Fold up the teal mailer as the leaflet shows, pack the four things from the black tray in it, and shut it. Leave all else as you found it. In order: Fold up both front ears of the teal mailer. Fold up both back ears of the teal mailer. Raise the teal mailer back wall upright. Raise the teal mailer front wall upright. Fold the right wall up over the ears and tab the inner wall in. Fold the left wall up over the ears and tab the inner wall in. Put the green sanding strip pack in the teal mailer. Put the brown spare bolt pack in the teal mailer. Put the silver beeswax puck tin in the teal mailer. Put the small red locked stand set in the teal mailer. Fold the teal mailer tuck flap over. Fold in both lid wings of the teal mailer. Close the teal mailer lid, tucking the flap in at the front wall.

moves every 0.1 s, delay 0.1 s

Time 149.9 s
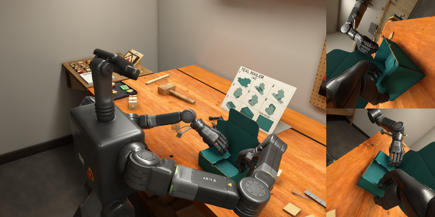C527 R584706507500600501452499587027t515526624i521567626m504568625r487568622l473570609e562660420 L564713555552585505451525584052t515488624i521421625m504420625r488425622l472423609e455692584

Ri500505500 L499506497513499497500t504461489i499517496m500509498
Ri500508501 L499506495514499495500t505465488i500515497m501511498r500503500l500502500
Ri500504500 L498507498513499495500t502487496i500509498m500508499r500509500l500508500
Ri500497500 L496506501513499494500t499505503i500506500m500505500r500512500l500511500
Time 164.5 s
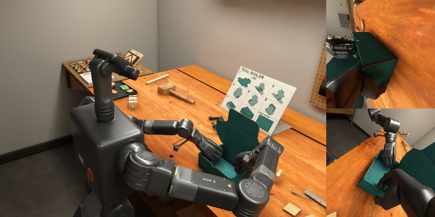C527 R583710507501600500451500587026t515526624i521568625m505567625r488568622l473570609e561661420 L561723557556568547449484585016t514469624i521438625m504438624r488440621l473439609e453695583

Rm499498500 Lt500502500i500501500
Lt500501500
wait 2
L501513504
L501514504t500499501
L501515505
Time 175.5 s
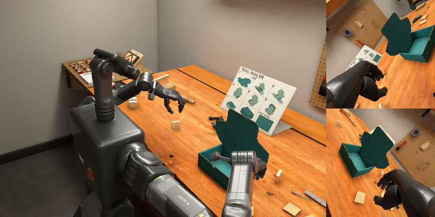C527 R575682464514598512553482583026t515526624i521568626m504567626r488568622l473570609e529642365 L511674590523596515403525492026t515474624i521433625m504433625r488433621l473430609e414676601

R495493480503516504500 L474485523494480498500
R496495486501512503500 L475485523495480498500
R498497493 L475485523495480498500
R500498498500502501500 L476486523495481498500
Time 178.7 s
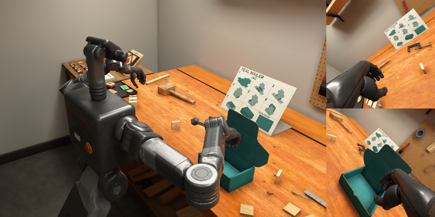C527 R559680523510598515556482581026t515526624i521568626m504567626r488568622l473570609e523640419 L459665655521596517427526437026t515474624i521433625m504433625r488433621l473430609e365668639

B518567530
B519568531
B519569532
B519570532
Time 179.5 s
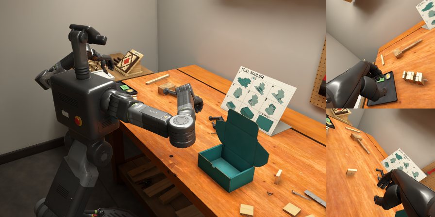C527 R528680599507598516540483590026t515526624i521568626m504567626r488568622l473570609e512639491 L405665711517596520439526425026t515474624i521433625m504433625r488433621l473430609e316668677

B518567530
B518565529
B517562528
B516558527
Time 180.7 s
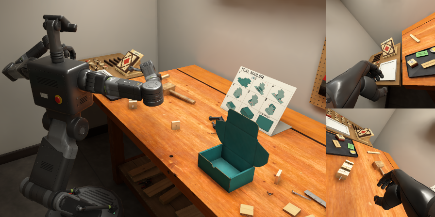C527 R480680672504598517521483596026t515526624i521568626m504567626r488568622l473570609e486639561 L338665757513596523455526415026t515474624i521433625m504433625r488433621l473430609e259668706

B504513505
B502507503
hold
hold
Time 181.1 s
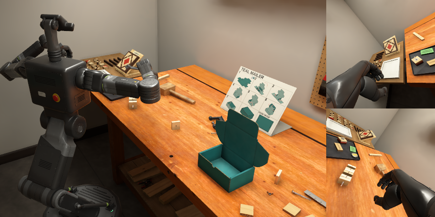C527 R476680677504598517520483596026t515526624i521568626m504567626r488568622l473570609e483639567 L332665760513596523457526414026t515474624i521433625m504433625r488433621l473430609e253668709

hold
hold
hold
hold
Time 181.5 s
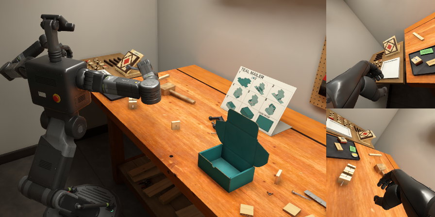C527 R476680676504598517520482596026t515526624i521568626m504567626r488568622l473570609e483639567 L333665760513596523457526414026t515474624i521433625m504433625r488433621l473430609e253668708

R491504520499496498500t500495500i500505500m500505500r500505500l500505500
R482509539498492495500t500490500i500511500m500511500r500511500l500511500
R475513553498490494500t500485500i500515500m500516500r500515500l500516500
R475513555498490494500t500483500i500517500m500517500r500517500l500517499
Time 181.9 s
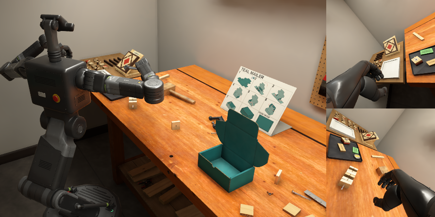C527 R471682685506598516513483598040t515520625i521575626m504575626r488575622l473577609e487643576 L332665759513596523457527414026t515474624i521433625m504433625r488433621l473430609e253668708

R475512554498490494500t500482500i500517500m500518500r500517500l500515497
R475512552498489493500t500486500i500514500m500513500r500514500l500510497
R474511552498489493500l500506498e503517567
R474512552498489493500
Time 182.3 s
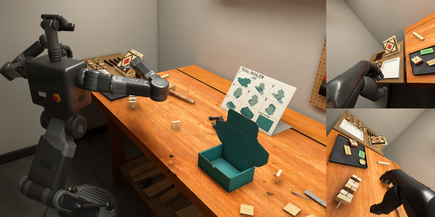C527 R461687705512598515498485599080t515500625i521595626m504595626r487595622l472596607e492653602 L333665760512596523457526414026t515474624i521433625m504433625r488433621l473430609e253668709

R475511552498490494500t500499500
R475512552498490494500
R475512552498490494500
R475512551498489493500
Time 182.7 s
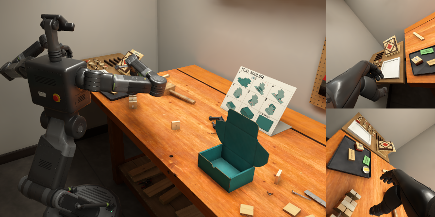C527 R451692725519597514483489598084t515497625i521597626m504596626r487597622l472596606e489658626 L333665760512596523457526414026t515474624i521433625m504433625r488433621l473430609e253668708

R475512550498489493500
R475511551499489494500e476500551
R475512551499490494500
R476511551499490494500
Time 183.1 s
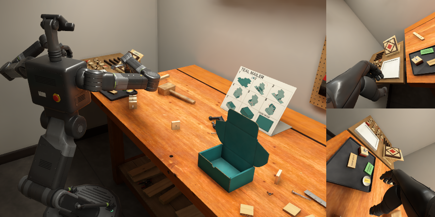C527 R440697747526596514467495594084t515498625i521597626m504596626r487597622l472596606e478660652 L333665760512596523457526414026t515474624i521433625m504433625r488433621l473430609e253668708

R475513551499490494500
R476514550499490494500
R478518547499492496500
R481521541500495497500
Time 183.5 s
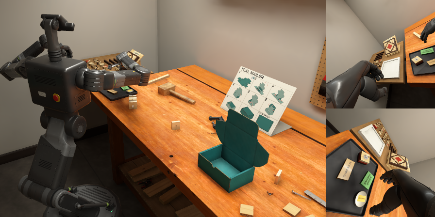C527 R430702765531594515456500590084t515498625i521597626m504596626r487597622l472596606e466660665 L332666760513596523457526414026t515474624i521433625m504433625r488433621l473430609e253668708

R486521531
R491517521
R497509510
hold
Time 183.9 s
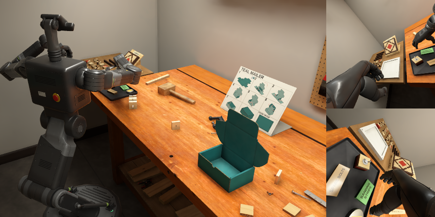C527 R424710776532593516454501589084t515498625i521597626m504596626r487597622l472596606e451662676 L332666760513596523457526414026t515474624i521433625m504433625r488433621l473430609e253668709

hold
hold
hold
hold
hold
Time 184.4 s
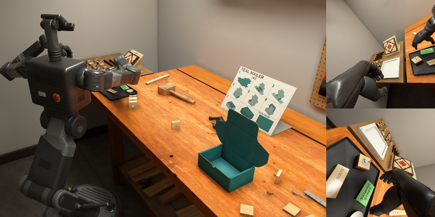C527 R425710776532593516454500589084t515498625i521597626m504596626r487597622l472596606e451663676 L332665760513596523457526414026t515474624i521433625m504433625r488433621l473430609e253668708

R500498497
hold
hold
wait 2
R501513498
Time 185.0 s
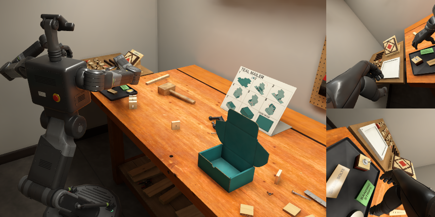C527 R424710776532593516454500589084t515498625i521597626m504596626r487597622l472596606e452663675 L332665760513596523457526414026t515474624i521433625m504433625r488433621l473430609e253668708

R502527498
R502531498
R501523499e496509500
R500516499e497505500
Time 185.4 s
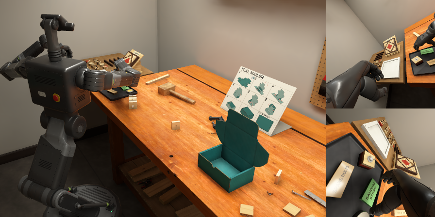C527 R425718776532593516454501589084t515498625i521597626m504596626r487597622l472596606e451667675 L332665760513596523457526414026t515474624i521433625m504433625r488433621l473430609e253668708

R500514498
R500511498
R501509498
R501504499
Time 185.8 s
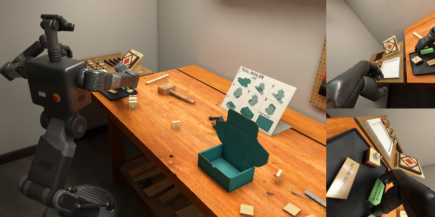C527 R425725776532593516454501589084t515498625i521597626m504596626r487597622l472596606e449669675 L332665760513596523457526414026t515474624i521433625m504433625r488433621l473430609e253668709

hold
R501501499500500500500i500499500
Ri500499499
hold
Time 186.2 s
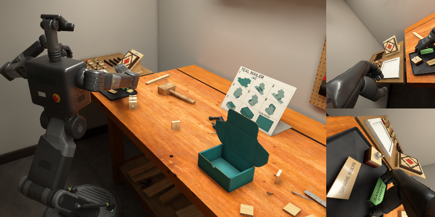C527 R425725776532593517454500589083t515498625i521596626m504596626r487597622l472596606e449670675 L332665760513596523457526414026t515474624i521433625m504433625r488433621l473430609e253668709

Rt500504500i500497500m500496500r500495500l500495502
Ri500494501
Ri500493501m500496500l500495502
Rt500503499i500494500m500496499r500495500l500495501
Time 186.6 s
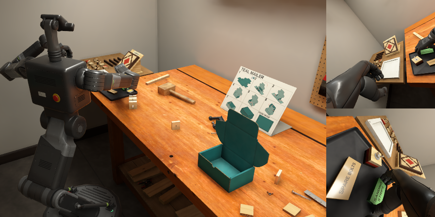C527 R425725776531593517454499589077t515501625i520595625m504592626r488593622l473590609e449670675 L332665760513596523457526414026t515474624i521433625m504433625r488433621l473430609e253668709

Rt500503500m500496500r500495500l500496500
Rt500504500i501495500m500495500r500495500l500496500
Rt500499500i501494500m500501500r500495500l500496500
Ri501493501m500501500r500495500l500495500
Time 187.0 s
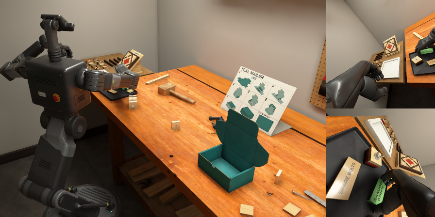C527 R425725776531593517454499589073t515503624i520592625m504590626r488587622l473585609e449670675 L332665760513596523457526414026t515474624i521433625m504433625r488433621l473430609e253668709

Ri500493501r500495500l500495500
Ri500493500r500495500l500496500
Rt500502500i500499500r500502500l500501500
Rt500508501i501498501m500498500r500503500l500507500
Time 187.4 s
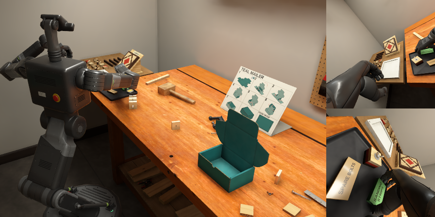C527 R425725776531593517454499589074t515501624i520588625m504591625r488581622l473580609e449670675 L332665760513596523457526414026t515474624i521433625m504433625r488433621l473430609e253668709

Rt500514501i501496501m500497500
Rt500516500i501493500m500496499
Rt500513500i500492500
hold
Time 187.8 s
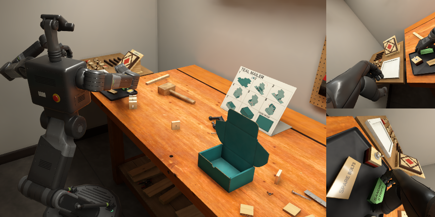C527 R425725776531593517454499589070t515505625i521590625m504590625r488585622l473587609e450670675 L333665760513596523457526414026t515474624i521433625m504433625r488433621l473430609e253668709

Rm500496500
Ri500493500
hold
hold
hold
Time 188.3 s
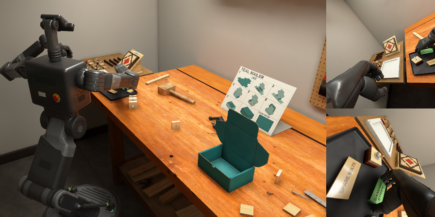C527 R425725776531593517454499589070t515505625i520590625m504590625r488585622l473587609e449670675 L332665760513596523457526414026t515474624i521433625m504433625r488433621l473430609e253668709

hold
R501490498 L520510498498502501500t500506500i500494500m500494500r500494500l500494500
R501478498 L540521497496504503500t500511500i500488500m500489500r500488500l500489500
R502464498i500491501 L554528496495506504500t500516500i500484500m500484500r500487501l500484500
R504459495500501501500 L555529496495507504500t500515500i500485500m500485500r500486500
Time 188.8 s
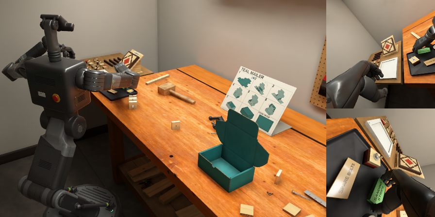C527 R425722776532593517454500589070t515505625i521590625m504590625r488585622l473587609e450668675 L339669760512597520454523414037t515479625i521427625m504427625r488427621l473425610e258671713

R507460484501503502500 L554529495495507504500r500490500
R512467471501505503500 L552529494496506504500l500498500
R519475458501507504500e539493469 L552529494496506504500l500498500
R524481451501509505500e541496462 L552529494496506504500l500498500
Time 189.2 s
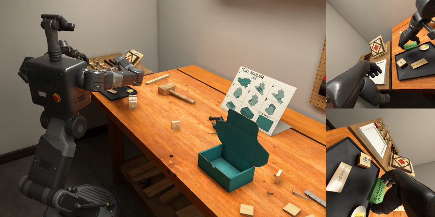C527 R428707769530594516458498591070t515505625i521589626m504590625r488585622l473587609e462663668 L362683760507599512445514418066t515493625i521413625m504413625r488413621l472412609e281681723

R526484447502510506500e540498457 L553529496495506504500
R525485446502510506500 L553530496495506504500
R525484446502509506500 L552529496495506503500
R525484445501510506500 L551530495496505503500
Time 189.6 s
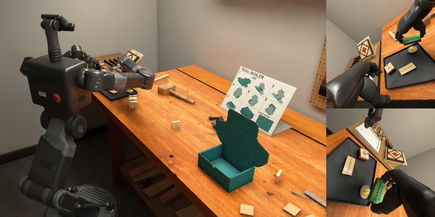C527 R438701750525596516470492595070t515505625i521589626m504590625r488585622l473587609e478662651 L382694759502600504438505422067t515494625i521413625m504413625r488412621l473412609e299685726

R525485445501510506500 L549530495497504502500
R525485446501510506500 L546530496498503501500
R525485446501510506500 L536525497
R525485446501510507500 L525518497
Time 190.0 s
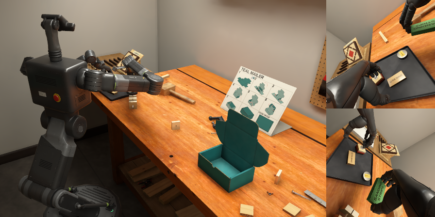C527 R447696732520597515481489598070t515505625i521589626m504590625r488585622l473587609e486662636 L398705758500600499434499425067t515494625i521413625m504413625r488412621l473412609e311688726

R525484446502509506500e513485440 L512509498
R524484446502509506500 L503503499
R523484447501510506500
R524484447501510506500
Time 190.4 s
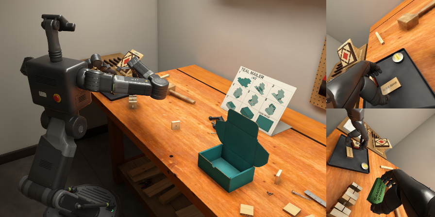C527 R459689710513598516496485599070t515505625i521589626m504590625r488585622l473587609e492655607 L406710758500600499434500425067t515494625i521413625m504413625r488412621l473412609e317690725

R524484447501510506500
R525484447502510506500
R523484448502509506500
R522485451501509505500
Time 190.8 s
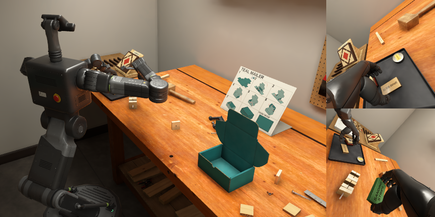C527 R470684690507598516511483598070t515505625i521589626m504590625r488585622l473587609e489646581 L405710758500600500434500425067t515494625i521413625m504413625r488412621l473412609e317690725

R517487460501507504500t502512500
R512491472501505503500
R506495486
hold
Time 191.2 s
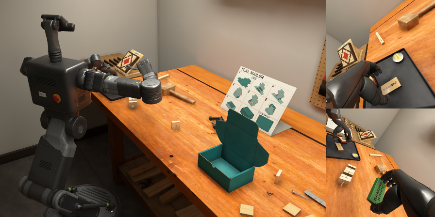C527 R476680677504598517519482596070t516505625i521589626m504590625r488585622l473587609e483639568 L405710757500600500434500425067t515494625i521413625m504413625r488412621l473412609e317690725

hold
R499499501499501500500
R499499500t499512500
R498499500500500500500
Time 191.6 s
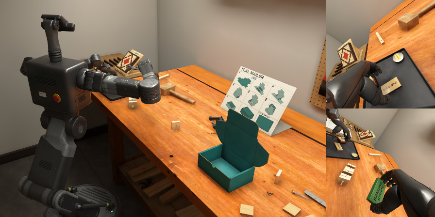C527 R477680676503598517520483596070t516505625i521589626m504590625r488585622l473587609e482639566 L405710758500600500434500425067t515494625i521413625m504413625r488412621l473412609e316690725

hold
hold
hold
L498498500
hold
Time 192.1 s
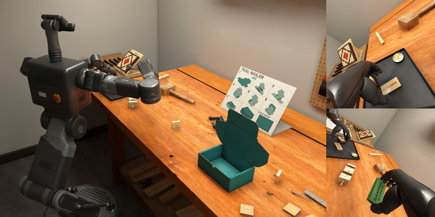C527 R477680676503598517520483596070t515505625i521589626m504590625r488585622l473587609e482639566 L405710758500600500434500425067t515494625i521413625m504413625r488412621l473412609e317690725

hold
L499500500
hold
L499509499t500495500i500506500m500505500r500505500l500502500
L500524499l500502500
